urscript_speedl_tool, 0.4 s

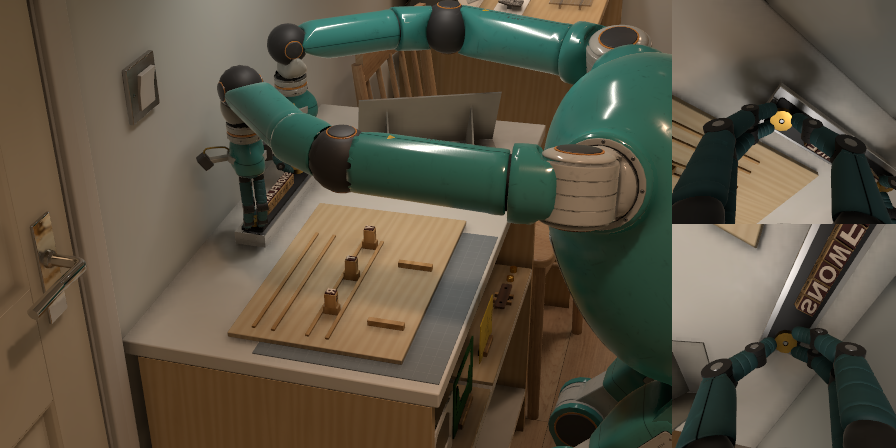R -109 898 1834, 1 100 1, -98 2 -18, 15, tips 0 -17 144, 12 17 146, -12 15 146. L -180 898 1641, 0 100 0, -25 0 97, 16, tips 0 16 145, 12 -16 146, -12 -18 146. Base. Camera 943, -2 49 87, 100 4 0

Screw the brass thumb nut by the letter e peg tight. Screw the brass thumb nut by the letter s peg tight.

speedl(in_tool([-0.001, 0.000, 0.000, 0.01, 0.00, 0.02]), a=5) # right
rq_move(250) # right
set_thumb([0.000, -0.030, 0.012]) # right
set_index([0.000, 0.025, 0.007]) # right
set_middle([0.000, 0.023, 0.007]) # right
speedl(in_tool([0.000, -0.002, 0.000, 0.00, 0.00, 0.01]), a=5) # left
rq_move(250) # left
set_thumb([0.000, 0.028, 0.011]) # left
set_index([0.000, -0.019, 0.007]) # left
set_middle([0.000, -0.025, 0.009]) # left
set_base([0.000, 0.000, 0.000])
